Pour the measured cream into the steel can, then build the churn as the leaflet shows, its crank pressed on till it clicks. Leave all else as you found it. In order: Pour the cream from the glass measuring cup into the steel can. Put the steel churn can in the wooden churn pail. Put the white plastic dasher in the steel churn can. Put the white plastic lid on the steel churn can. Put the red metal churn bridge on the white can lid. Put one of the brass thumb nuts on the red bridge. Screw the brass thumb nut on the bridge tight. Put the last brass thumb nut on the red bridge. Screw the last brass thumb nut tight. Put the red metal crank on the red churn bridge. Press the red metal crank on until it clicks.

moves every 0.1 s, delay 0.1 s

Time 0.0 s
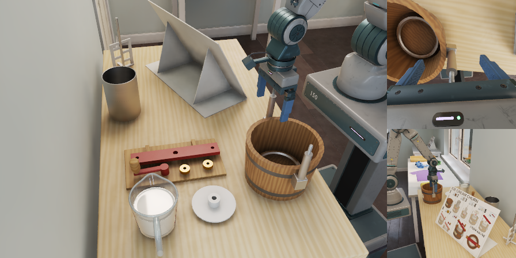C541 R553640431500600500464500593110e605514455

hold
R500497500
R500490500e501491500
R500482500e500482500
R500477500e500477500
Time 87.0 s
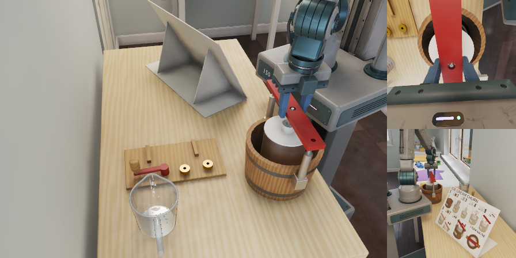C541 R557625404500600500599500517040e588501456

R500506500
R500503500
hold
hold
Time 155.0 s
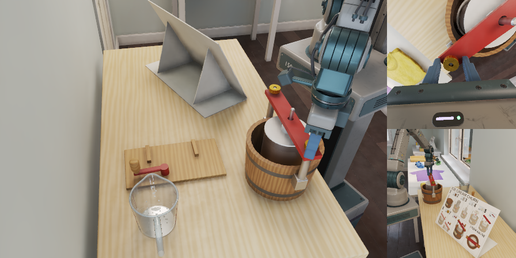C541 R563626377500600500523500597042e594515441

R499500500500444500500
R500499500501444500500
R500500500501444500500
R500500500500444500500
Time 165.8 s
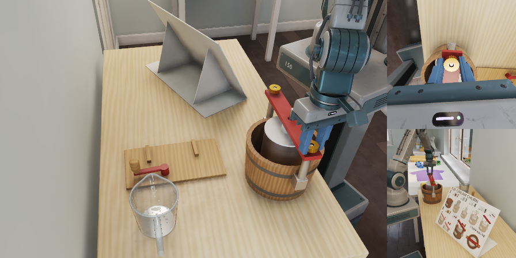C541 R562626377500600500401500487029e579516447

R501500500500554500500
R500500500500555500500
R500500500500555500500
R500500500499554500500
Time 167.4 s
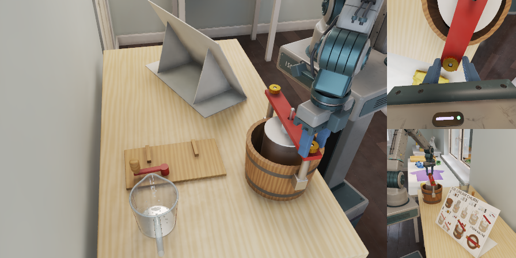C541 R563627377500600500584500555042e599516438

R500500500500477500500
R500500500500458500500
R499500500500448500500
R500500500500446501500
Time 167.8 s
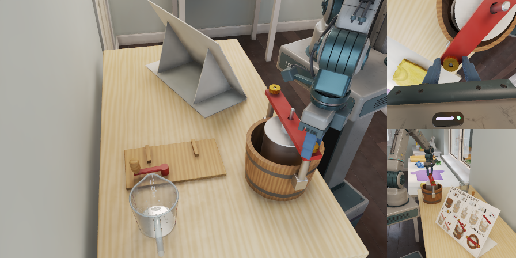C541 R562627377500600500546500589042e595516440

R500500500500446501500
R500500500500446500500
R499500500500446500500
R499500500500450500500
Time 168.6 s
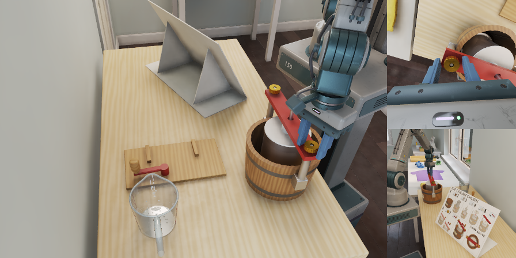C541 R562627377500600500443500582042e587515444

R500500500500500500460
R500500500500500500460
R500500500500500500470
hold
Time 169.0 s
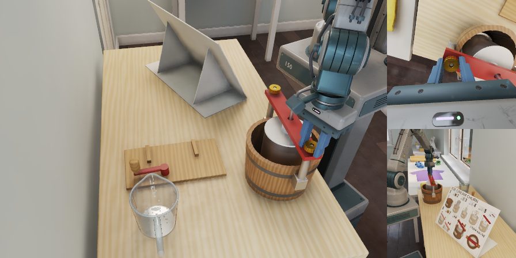C541 R562627377500600500443500582029e587515444

R500500500500507500500
R500500500500518500500
R500500500500526500500
R500500500500529500500
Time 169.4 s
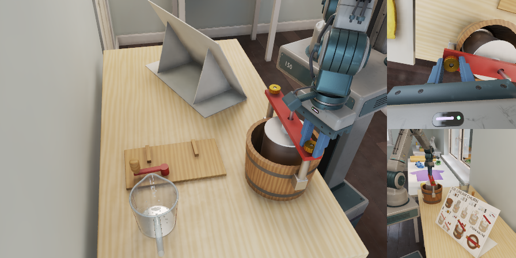C541 R562627377500600500463500593029e589515443

R500500500500527500500
R500500500500524500500
R500500500500521500500
R500500500500520500500
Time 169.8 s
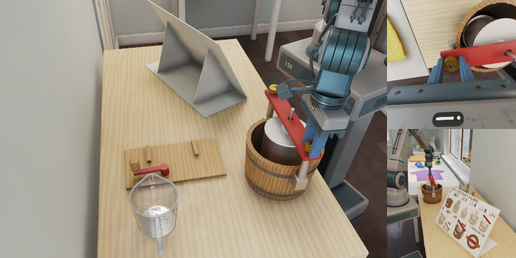C541 R562627377500600500498500600029e592515442

R500500500500520500500
R501500500500520500500
R501500500500520500500
R501500500500520500500
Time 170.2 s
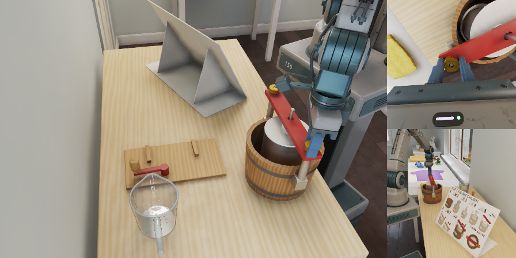C541 R562627377500600500528500596029e594515441

R500500500500520500500
R500500501500521500500
R500500501500518500500
R501500501500512500500
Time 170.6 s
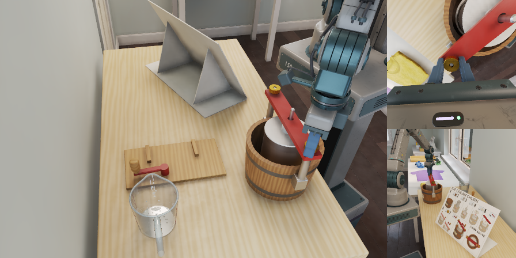C541 R562627377500600500553500585029e596516440

R500500501500508500500
R500500501500507500500
R500500501500507500500
R500500501500508500500
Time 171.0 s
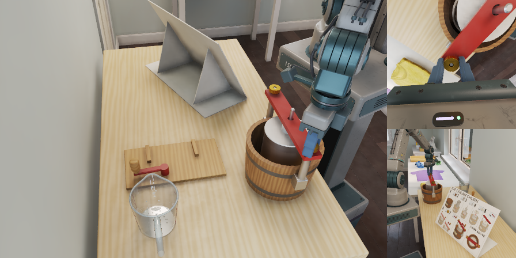C541 R562627377500600500562500578029e597516439

R501500501500507500500
R501500501500507500500
R501500501500507500500
R500500501500507500500
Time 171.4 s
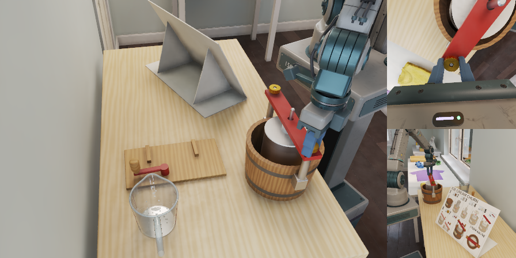C541 R562627377500600500570500571028e598516439

R500500501500507500500
R500500501500507500500
R501500501500507500500
R500500500500498500500
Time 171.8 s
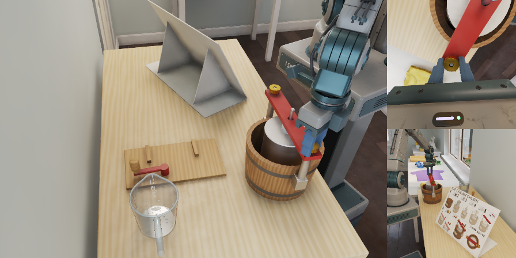C541 R562627377500600500576500565028e598516439

R500500500500496500500
hold
hold
hold
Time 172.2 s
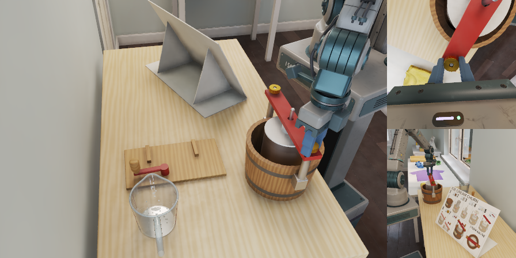C541 R562627377500600500574500567028e598516439

R500500500500499500518
hold
hold
hold
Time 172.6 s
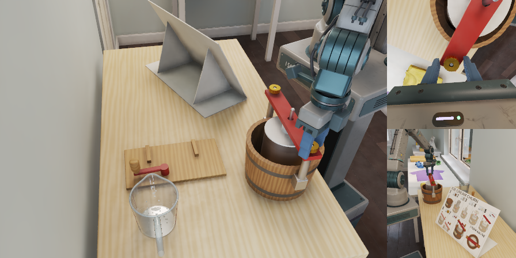C541 R562627377500600500574500567046e598516439

R500496501
R500486501
R500477500
R500473500
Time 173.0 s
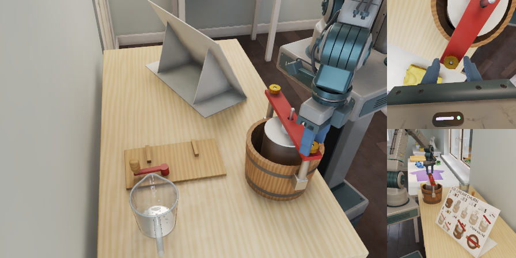C541 R562621377500600500574500567046e599514441

R498476501500498500500
R495484502500493500500
R489494503500488499500
R476504507500484499500
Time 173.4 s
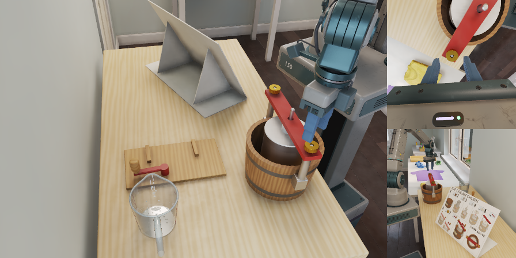C541 R560614378500600500567500574046e598512444

R464512511499483499500
R455518515499484499500
R452521516499485499500
R451523515500487499500
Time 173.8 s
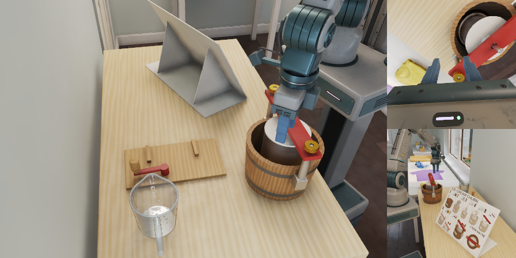C541 R545620383501600499550500587046e590514444

R452524515500489499500
R452526515500488500500
R451525516499486500500
R452525516499485499500
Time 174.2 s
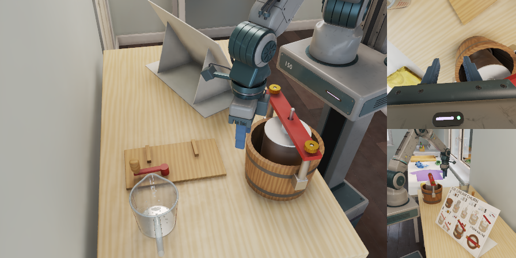C541 R525631389503600499533500595046e576521442

R452525516500485499500
R452526515500484499500
R452526515499484499500
R452525516499484499500
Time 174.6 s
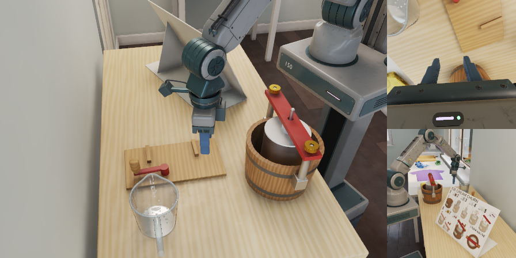C541 R504641396505600500510500600046e560532442

R453524516500484500500
R455524514500485500500
R459522513500487500500
R469516510500490500500
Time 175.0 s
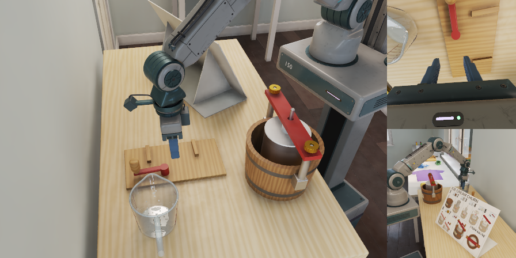C541 R485652403506600501487500599046e545546444

R481510507500493500500
R492504503
hold
hold
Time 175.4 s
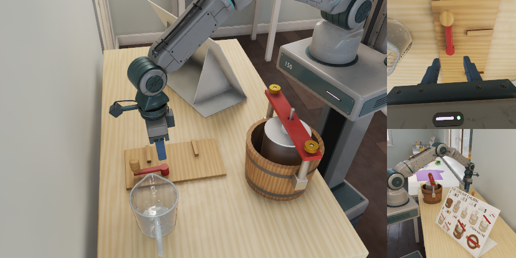C541 R477656405507600501479500598046e539554446

hold
hold
hold
R500500499
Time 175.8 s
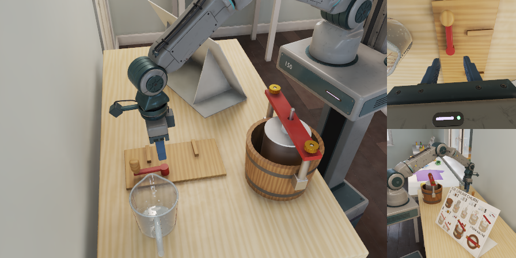C541 R478656405506600501479500598046e539554446

hold
hold
hold
R501508500
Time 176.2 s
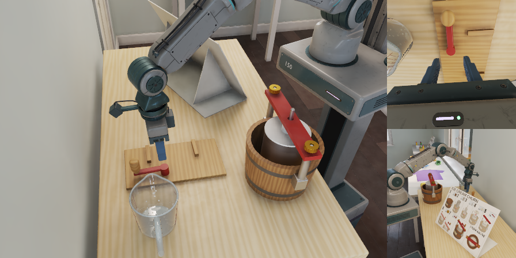C541 R478656405506600501479500598046e539554446

R502518500
R503528499500501500500
R503532499
R502530499
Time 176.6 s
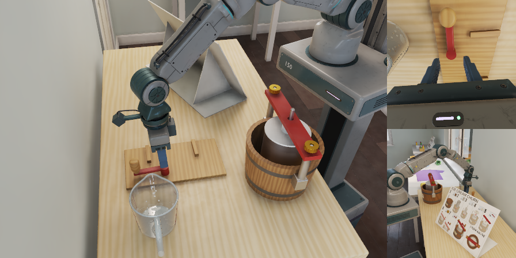C541 R479666404506600501480500598046e537560444

R502524500499500500500
R501517500
R501512501
R500506500
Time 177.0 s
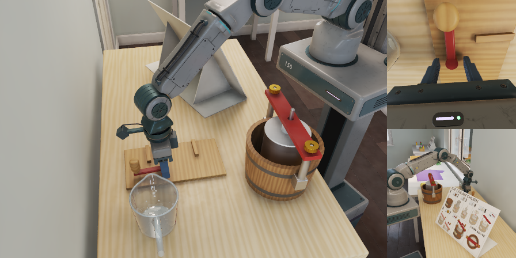C541 R479674404506600500480501598046e536565444

hold
hold
R501500500500500500460
R501500500500500500460
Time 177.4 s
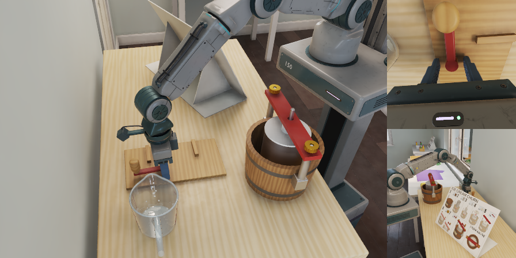C541 R479675404506600500480501598025e536565444

R500500500500500500475
hold
hold
hold
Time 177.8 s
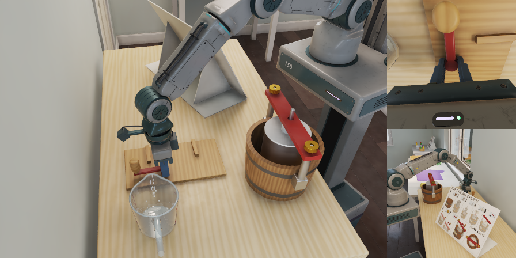C541 R479675404506600500480501598023e536565444

R500500500500500504500
R500499500499500507500
R500497500
R500495500
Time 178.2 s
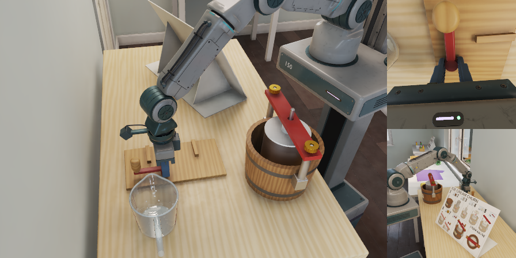C541 R479675404501600500480500598023e537563443

R500493500
R500489500
R500485500
R500485500
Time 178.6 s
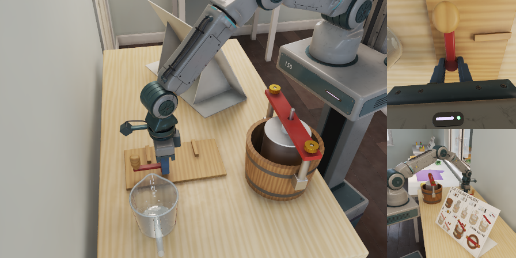C541 R479670404500600500480500598023e538559443

R500491500
hold
R500499500
hold
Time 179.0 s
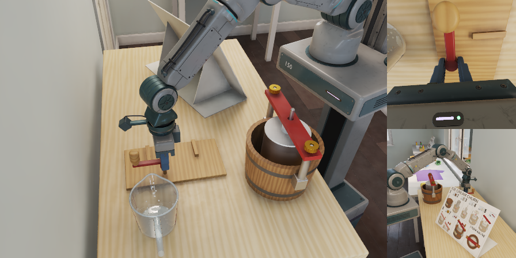C541 R479668404500600500480500598023e539557444

R500499500500501501500
R501497500500504501500
R503493500500508500500
R507488501500513500500
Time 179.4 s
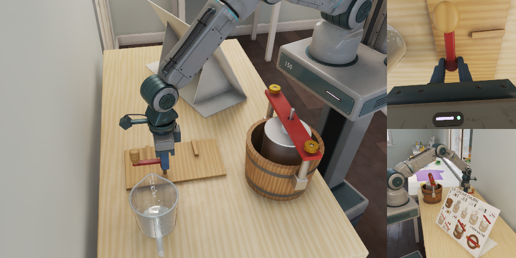C541 R480667404500600500484500599023e539557443

R513483502500516500500
R521477502500518500500
R529474501500519500500
R536471502500519500500
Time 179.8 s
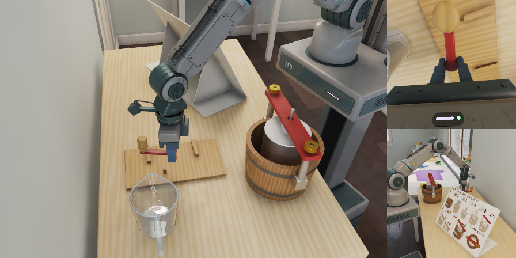C541 R488658405500600500512500599023e547545442

R542469503500518500500
R545468504500517499500
R546469503501515499500
R545471503501515499500
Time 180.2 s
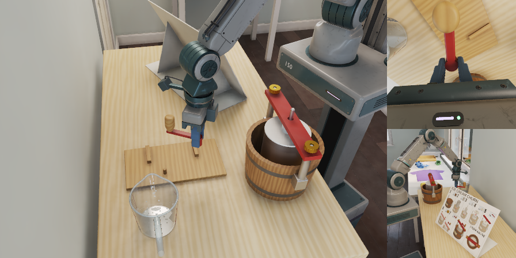C541 R507644406500600499536501593023e563528443

R545472503501516500500
R543473503500518500500
R542473503500519500500
R541474503500519499500
